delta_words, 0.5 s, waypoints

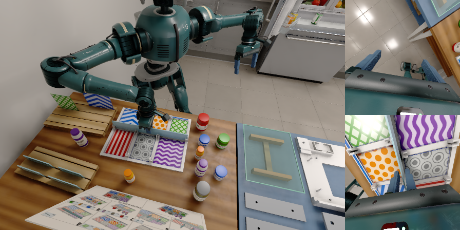R -84 660 438, 1 100 0, -19 0 -98, 16. L 391 526 733, 15 95 -26, -86 0 -51, 110. Base. Camera 710, 3 78 62, 100 -3 0

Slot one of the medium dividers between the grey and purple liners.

R left 5 up 54 near 1 tipaway 0 L right 0 B500500500
